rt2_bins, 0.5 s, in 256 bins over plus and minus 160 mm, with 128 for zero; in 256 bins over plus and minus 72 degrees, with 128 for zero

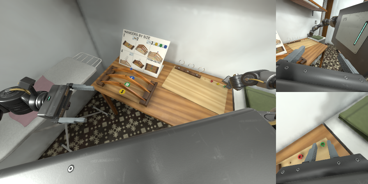R 388 -815 65, 31 -63 -71, -90 -44 0, 34. L 299 131 347, -20 -97 -12, -98 21 -6, 110. Base. Camera 118 -16 645, 52 -12 -84, -22 -97 0

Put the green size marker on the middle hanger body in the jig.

0 135 118 102 128 128 128 195 128 128 128 128 128 128 0 128 128 128
